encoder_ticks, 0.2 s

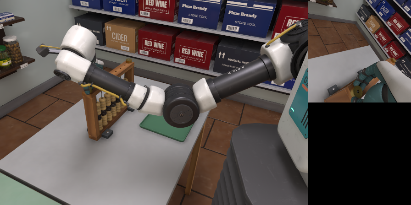R joints 54 -6 64 -43 -107 68, 601 -284 230, -1 0 -100, 18 -98 0, 19, tips 15 30 125, 24 64 126, 6 64 126, -10 42 56, -22 41 51. Torso joints 370. Base. Camera 340 381 650, 4 -82 -57, -100 -8 4
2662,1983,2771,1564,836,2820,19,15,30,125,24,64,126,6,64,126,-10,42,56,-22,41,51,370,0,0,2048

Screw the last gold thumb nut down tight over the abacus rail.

2642,1983,2816,1577,855,2751,26,15,26,125,24,68,126,6,68,126,-10,41,56,-22,41,51,370,0,0,2048
